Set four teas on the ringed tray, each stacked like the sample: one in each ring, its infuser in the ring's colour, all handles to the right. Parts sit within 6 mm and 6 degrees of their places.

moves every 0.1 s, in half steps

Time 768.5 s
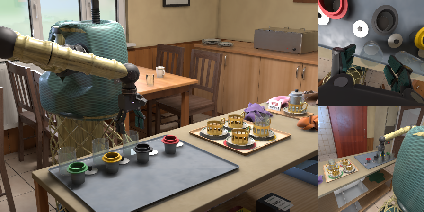C517 R470642631501600500422500438086e363547590

R500498500
hold
hold
hold
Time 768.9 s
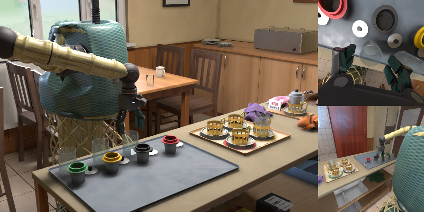C517 R470642631500600500422500438086e363547590

R500512500
R500524498
R500526498
R500520500
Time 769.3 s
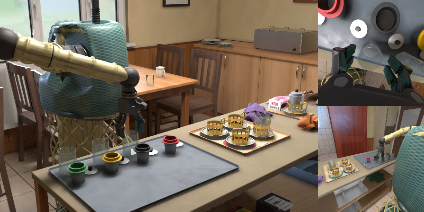C517 R470646631500600500422500438086e364548589

R500516502
R500512502
R500508502
hold
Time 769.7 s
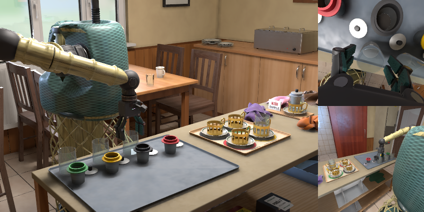C517 R470648631500600500422500438086e366549589

hold
R500500500500500500475
hold
hold
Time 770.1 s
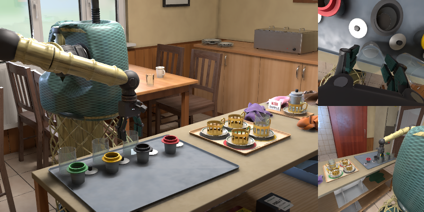C517 R470648631500600500422500438065e365549589

hold
hold
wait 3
R502488502
R505474503e496494503
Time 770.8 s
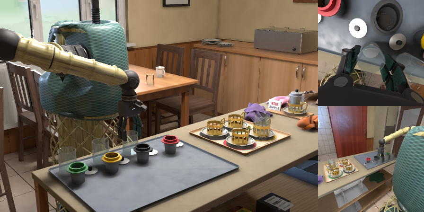C517 R470648631500600500422500438065e365548589

R516452512e509482505
R534436521e527464506
R565432539e570448507
R589438555e605440510
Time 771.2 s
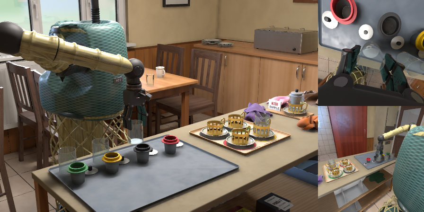C517 R475637634501600500422500438065e372541590

R605456563e630444514
R609470566e635454520
R610482568e637466525
R610488570e634474530
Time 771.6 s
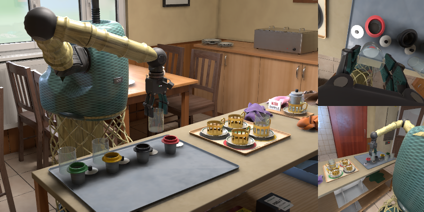C517 R500628649499600500422499438065e402531594

R612490570e633480536
R614490569e628486541
R614492569e625492548
R612492570e619496552
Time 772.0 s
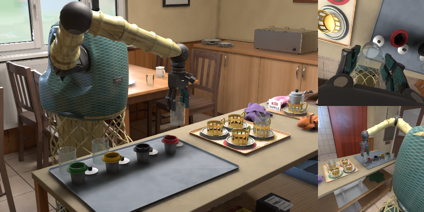C517 R525626664499600500422499438065e430527603

R612490570e614500555
R612490570e610504558
R614490567e605508563
R612492568e601512565
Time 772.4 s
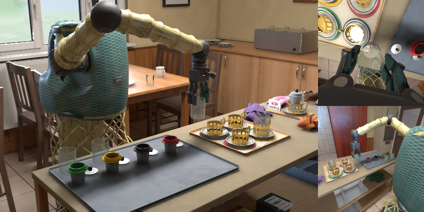C517 R549624679499600500422499438065e455528616

R612492568e598516570
R614490567e594518574
R614494567e593522579
R613496566e589526581
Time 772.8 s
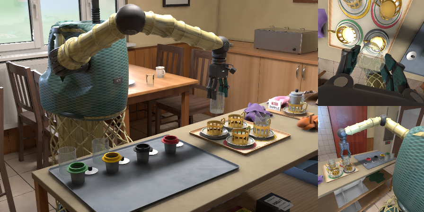C517 R573622694499600500422499438065e476532632

R607502564e584532582
R600510559e575536581
R578518545e556534564
R551524529e539530543
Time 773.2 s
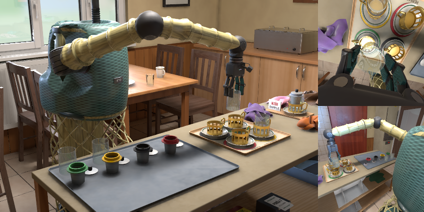C517 R594624707499600500422499438065e492539648

R526520510e519518519
R508516501e507510505
R502508498e502504500
Re500502498
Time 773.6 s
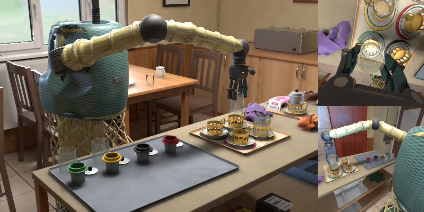C517 R597628708500600500422500438065e495542651

hold
hold
R500510498
R500522498
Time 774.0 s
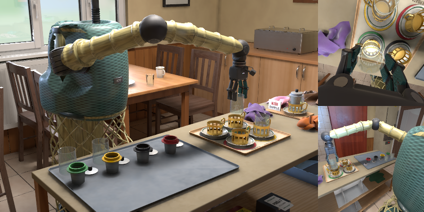C517 R597629708500600500422500438065e495542651

R500528500
R500530498
R498538498e508522497
R498546500e507528495
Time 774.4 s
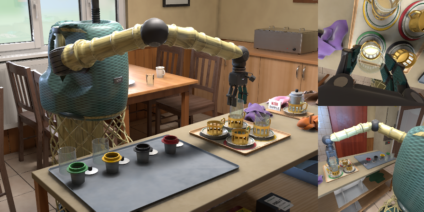C517 R597637708500600500422500438065e496546651

R500544500e508524499
R500536500e506516501
R498528500e506514501
R498524500e506514501
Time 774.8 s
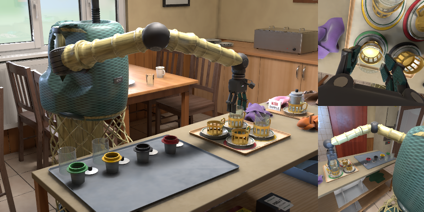C517 R597645708500600500422500438065e498550651

R500516500e504510501
R500508500e504506501
hold
hold
hold
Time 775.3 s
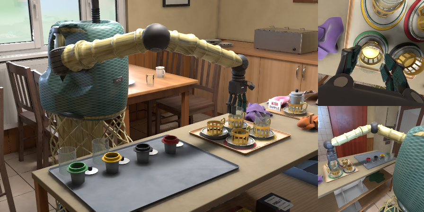C517 R597646708500600500422500438065e498551651

R500500500
hold
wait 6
R500500500500500500521
R500504500
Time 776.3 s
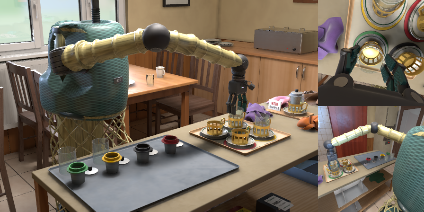C517 R597646708500600500422500438076e498551650

R500506502
hold
hold
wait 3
R500488500
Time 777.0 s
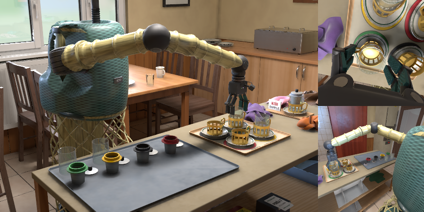C517 R597647708500600500422500438086e498551651

R496476499
R480464489
R460460474e466464463
R430466454e446460438
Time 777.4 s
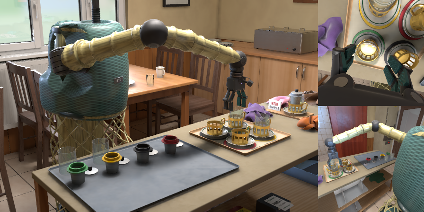C517 R593640705500600500422500438086e494545647

R405478438e429458420
R390488430e418460414
R388494428e412466414
R386498429e411474419
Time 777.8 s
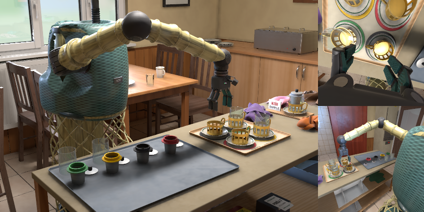C517 R571637691501600500422501438086e477537629

R385500427e405474424
R385502427e402478428
R385500427e398484431
R387500426e395488435
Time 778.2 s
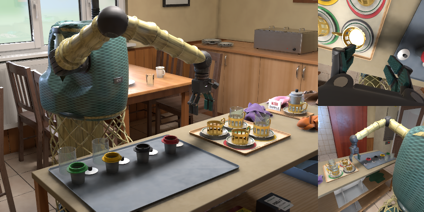C517 R547637676501600500422501438086e455532613

R387500426e392492440
R385502427e386496443
R387500426e381498448
R387500426e373502453
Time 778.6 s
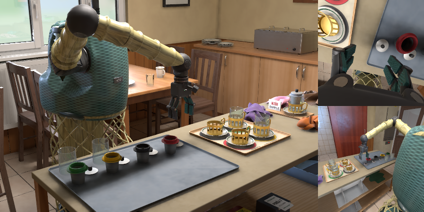C517 R525637662501600500422501438086e429530601

R387502426e370508459
R386502429e367512464
R386500429e362518469
R385500427e355524476
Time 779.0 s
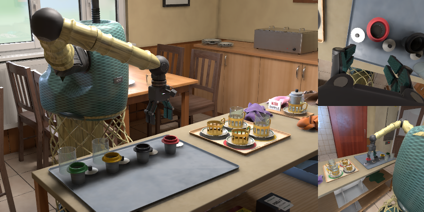C517 R498637645501600500422501438086e399533593

R387502426e352532484
R388502428e349540491
R388500428e346548499
R388502428e348556509
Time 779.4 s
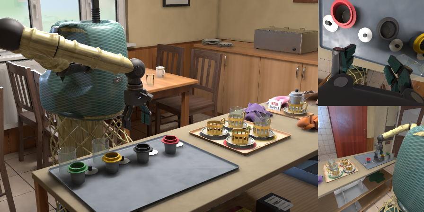C517 R474637629501600500422501438086e365542591

R390504430e353564519
R395506433e356578524
R399508437e367586531
R417512448e395578530
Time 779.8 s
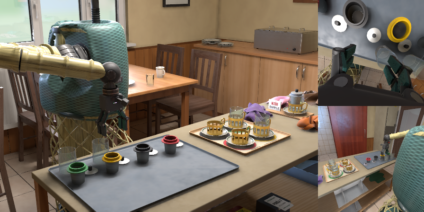C517 R454638617501600500422501438086e333559597

R440514463
R466514477
R484510488
R495506497
